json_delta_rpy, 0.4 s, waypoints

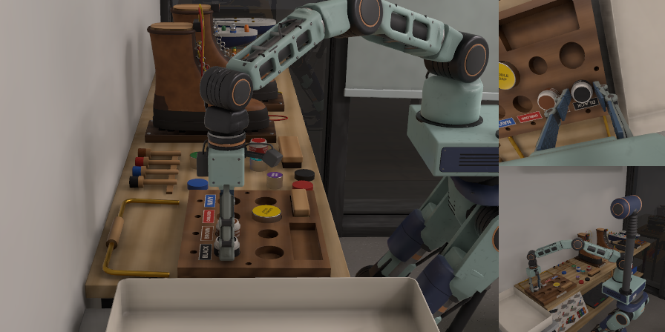R 538 447 53, 0 0 -100, 1 100 0, 55. Base. Camera 537 1696 687, -3 -93 -37, -100 3 1

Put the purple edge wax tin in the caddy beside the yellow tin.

{"arm": {"position": {"x": -4.8, "y": -11.8, "z": 33.8}, "rotation": {"roll": -0.1, "pitch": -0.9, "yaw": 0.2}}, "base": {"forward": 0.0, "left": 0.2, "turn_left": 0.0}}
